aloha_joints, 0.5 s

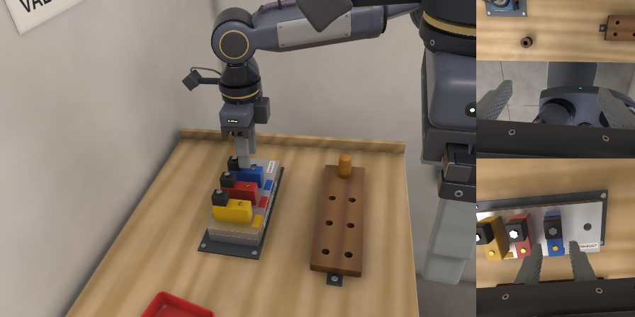R joints -9 54 9 47 -27 86 14, 627 -129 106, 0 0 -100, 7 -100 0, 34. L joints -35 4 -7 79 -18 105 25, 358 179 329, 0 0 -100, 0 -100 0, 110. Torso joints 478. Base. Camera 404 423 540, 32 -74 -60, -94 -33 -10
[-0.612, 0.077, -0.124, 1.383, -0.310, 1.838, 0.428, 1.00, -0.163, 0.936, 0.158, 0.817, -0.464, 1.495, 0.247, 0.31, 0.478, 0.000, 0.000, 0.000]

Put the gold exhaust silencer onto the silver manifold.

[-0.612, 0.077, -0.125, 1.382, -0.310, 1.839, 0.428, 1.00, -0.096, 0.612, 0.170, 1.270, -0.446, 1.371, 0.279, 0.31, 0.477, 0.000, 0.000, 0.000]
